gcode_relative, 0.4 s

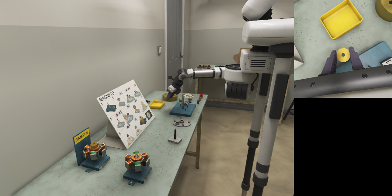R 677 -319 98, 48 -20 -86, -34 -94 3, 31. Base. Camera 295 989 551, 37 -87 -31, -92 -38 -4

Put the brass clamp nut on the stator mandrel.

G91 G1 X-13.9 Y105.4 Z15.4 A1.0 B3.7 C13.7 S0.0
